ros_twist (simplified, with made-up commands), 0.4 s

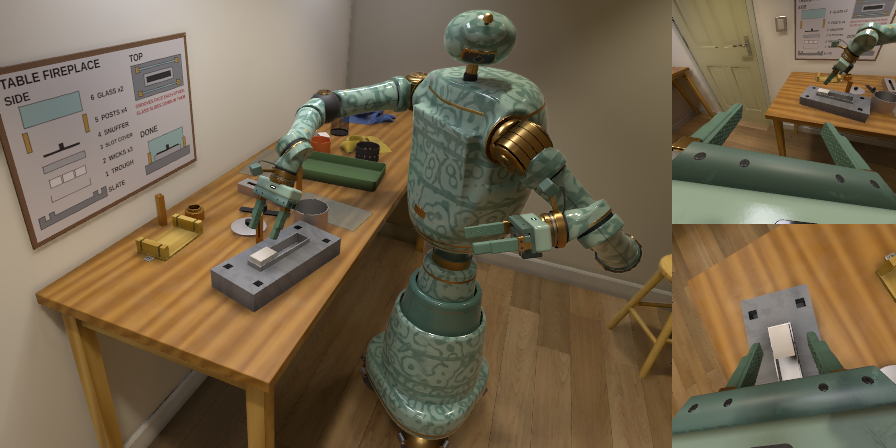R 632 54 142, 43 25 -87, 50 -86 0, 62. L 329 453 300, 87 -42 -26, -49 -83 -29, 110. Base. Camera 880 1065 761, -35 -79 -50, -93 37 6

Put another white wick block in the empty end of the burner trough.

right_twist: {linear: {x: 0.000, y: 0.000, z: 0.000}, angular: {x: 0.00, y: 0.00, z: 0.00}}
right_gripper: {position: 0.062}
left_twist: {linear: {x: 0.000, y: 0.000, z: 0.000}, angular: {x: 0.00, y: 0.00, z: 0.00}}
left_gripper: {position: 0.110}
cmd_vel: {linear: {x: -0.102, y: -0.133}, angular: {z: -0.178}}
